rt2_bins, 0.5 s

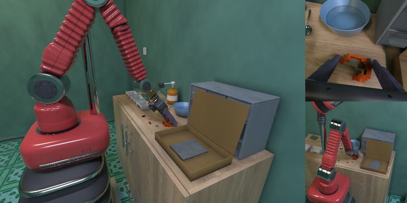R 77 549 783, -1 61 -79, 100 2 0, 98. Camera 743 125 1164, -85 40 -33, 42 91 1

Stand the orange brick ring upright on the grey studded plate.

0 136 126 138 128 128 123 80
